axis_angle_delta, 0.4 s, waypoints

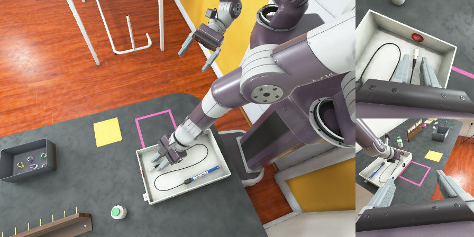R 327 -156 228, 65 61 -45, 71 -70 9, 94. L 490 150 32, 58 27 -77, 42 -91 0, 27. Camera 471 335 722, -10 -47 -88, -99 13 4

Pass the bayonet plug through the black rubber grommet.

right position: 0.0 0.0 0.0; rotation: -0.45 -0.88 0.18 0.1
left position: -0.1 0.0 -1.4
